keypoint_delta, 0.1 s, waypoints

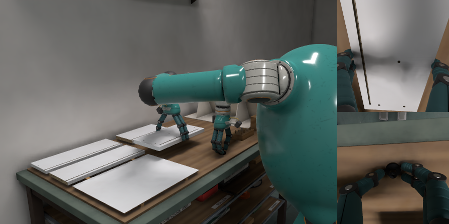R 210 447 1182, 1 100 0, -66 0 -75, 30, tips 0 -24 145, 12 23 146, -12 23 146. L 3 401 1251, 0 100 -2, -75 1 66, 126, tips 0 78 143, 12 -77 146, -12 -76 145. Base. Camera 480, -1 24 97, 100 3 0

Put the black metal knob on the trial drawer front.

R501499500495501495503500504t500504501i500496501m500496501 L500499500503499498496500504t500487505i500510503m500511504 B500501500
